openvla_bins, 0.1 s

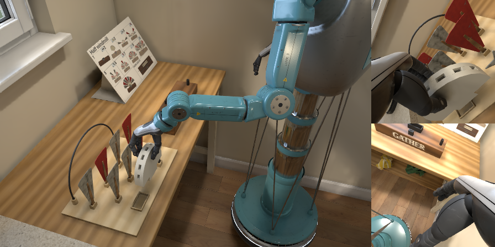R 376 -235 1415, 15 94 30, -84 -4 54, 96, tips 15 -12 123, 21 106 124, 4 106 125. L -126 100 1006, -6 90 44, 95 19 -25, 25, tips 15 -25 124, 22 -64 125, 4 -65 125. Base. Camera 1736, -2 -76 -65

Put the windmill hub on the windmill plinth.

128 128 128 128 128 128 255 128 128 128 128 128 128 128 128 128 133 112 135 128 128 128 26 128 128 128 128 128 128 128 128 128 128 128 128
